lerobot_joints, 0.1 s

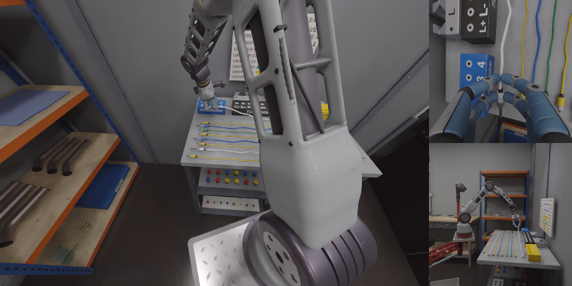R joints -6 33 99 -29 43 -135, 895 -18 87, 18 -32 -93, -92 27 -27, 0, tips 18 -7 147, 18 8 146, -18 11 145, -18 -11 146. Torso joints 410. Camera 287 166 500, 64 -20 -74, -30 -95 0
{"j1.pos": -6.2, "j2.pos": 33.3, "j3.pos": 98.5, "j4.pos": -29.3, "j5.pos": 43.5, "j6.pos": -134.7, "grip.pos": 0, "thumb_x.pos": 18.5, "thumb_y.pos": -6.7, "thumb_z.pos": 146.8, "index_x.pos": 18.4, "index_y.pos": 7.7, "index_z.pos": 146.1, "middle_x.pos": -18.4, "middle_y.pos": 10.8, "middle_z.pos": 144.7, "ring_x.pos": -18.4, "ring_y.pos": -11.4, "ring_z.pos": 145.8, "t1.pos": 410.5}

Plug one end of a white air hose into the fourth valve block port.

{"j1.pos": -11.0, "j2.pos": 32.4, "j3.pos": 102.3, "j4.pos": -52.2, "j5.pos": 46.4, "j6.pos": -115.0, "grip.pos": 0, "thumb_x.pos": 18.4, "thumb_y.pos": 23.8, "thumb_z.pos": 126.2, "index_x.pos": 18.4, "index_y.pos": -33.8, "index_z.pos": 115.6, "middle_x.pos": -18.4, "middle_y.pos": -27.8, "middle_z.pos": 119.1, "ring_x.pos": -18.4, "ring_y.pos": 29.1, "ring_z.pos": 118.1, "t1.pos": 410.4}
